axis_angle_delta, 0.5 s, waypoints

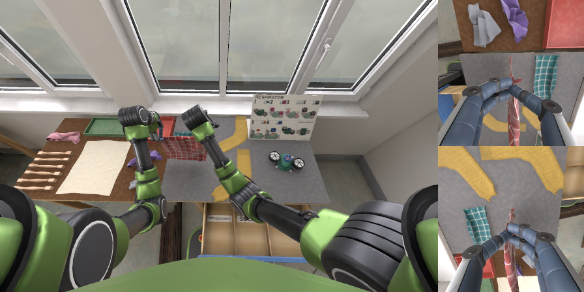R 553 84 1017, 0 0 -100, -100 2 0, 0, tips 0 -7 145, 12 3 146, -12 3 147. L 560 295 1017, 0 0 -100, 99 -13 0, 0, tips 0 5 141, 12 -6 144, -12 -7 144. Base. Head 0 57. Camera 104 2 1651, 54 0 -84, 0 -100 0

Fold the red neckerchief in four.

right position: 1.6 0.9 -0.2; rotation: 0.07 -0.29 0.96 4.8; gripper: 0.0; thumb: 0.0 2.1 -1.2; index: 0.0 -1.4 -0.7; middle: 0.0 -1.7 -0.9
left position: -1.5 0.9 -0.2; rotation: -0.46 -0.39 0.79 3.2; thumb: 0.0 -1.2 -0.6; index: 0.0 0.9 -0.4; middle: 0.0 1.1 -0.5
base: 0.0 0.0 0.0
